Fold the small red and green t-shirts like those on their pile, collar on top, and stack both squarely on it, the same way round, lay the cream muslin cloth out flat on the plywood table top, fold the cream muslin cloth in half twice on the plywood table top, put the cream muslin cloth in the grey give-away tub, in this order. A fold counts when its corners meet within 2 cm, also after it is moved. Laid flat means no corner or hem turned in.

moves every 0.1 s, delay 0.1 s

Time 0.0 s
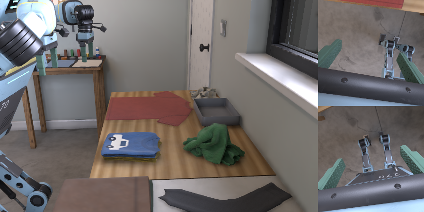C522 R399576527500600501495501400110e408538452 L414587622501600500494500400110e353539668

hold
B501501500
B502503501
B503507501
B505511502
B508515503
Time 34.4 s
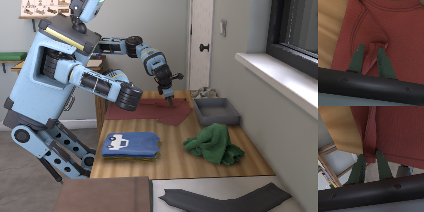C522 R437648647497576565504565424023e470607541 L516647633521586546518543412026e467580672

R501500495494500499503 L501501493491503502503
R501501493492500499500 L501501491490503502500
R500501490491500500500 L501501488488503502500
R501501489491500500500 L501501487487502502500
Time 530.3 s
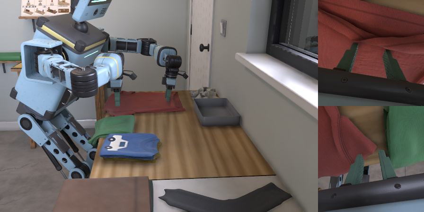C522 R450637598500600500505500400030e432585523 L513653657487599499505500400050e483590724

L516500501500500498500
L517500501
L516500501500500499500
L516500501500499499500
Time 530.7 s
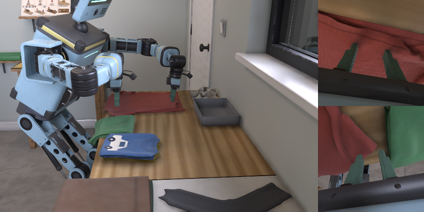C522 R450637598500600500506500400030e432585523 L520653657488599499505500400050e484590721

L516500501500500498500
L515500500500500497500
L515500500
L516500501500500498500
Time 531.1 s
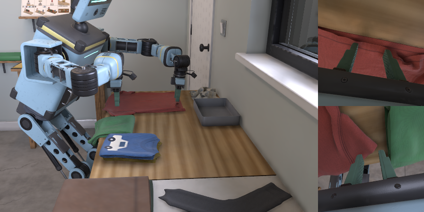C522 R450637598500600500506500400030e432585523 L527653658491600500506500400050e484590718

L515500501500500497500
L514500501500500497500
L511500501500500498500
L507499500500500498497
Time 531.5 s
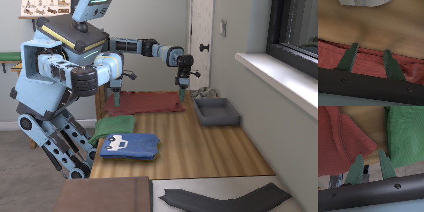C522 R450637598500600500506500400030e432585523 L533653658495600500506500400050e485589715

L504496498500500498500
L501491497500500498500
L500485494
L500480492500500499497
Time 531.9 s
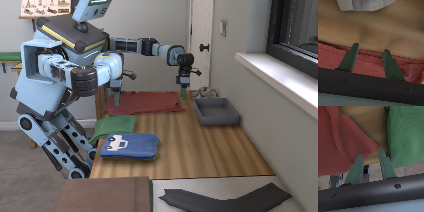C522 R450637598500600500506500400030e432585523 L534649657497600500506500400047e485588715

L500478489500500499500
L499479488501500499500
L500483487501500498500
L499488485500500499496
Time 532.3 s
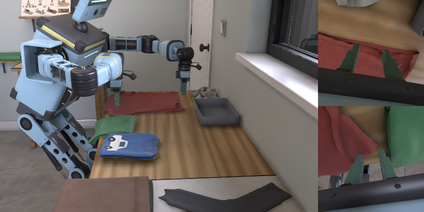C522 R450637598500600500506500400030e432585523 L534641652499600500506500400044e485583711

L499494484
L498498483501500500500
L497500480
L497500477
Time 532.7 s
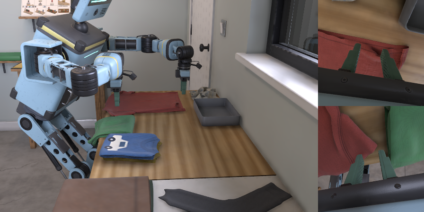C522 R450637598500600500506500400030e432585523 L533639643500600501506501400040e485582704

L496501475501500500500
L495501472501500500497
L494500469501500500500
L494500468
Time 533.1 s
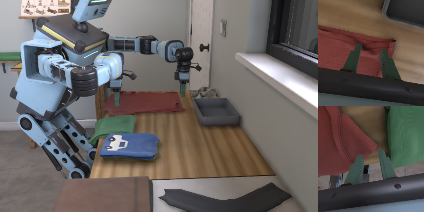C522 R450637598500600500506500400030e432585523 L531639632499600502506502400037e484582691

L493500467501500500500
L493500468
L495500479
hold
